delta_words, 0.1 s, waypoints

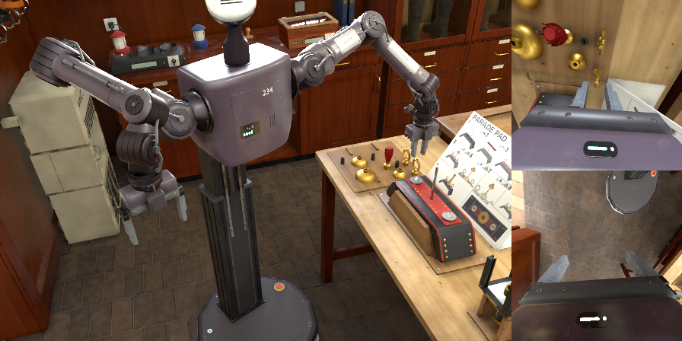R -265 653 753, 0 100 0, 81 0 59, 110. L 552 954 1443, 0 100 0, 96 0 27, 30. Base. Camera 1061, -4 57 82, 100 7 0

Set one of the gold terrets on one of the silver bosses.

R right 0 tipaway 0 L tipaway 0 B500500500
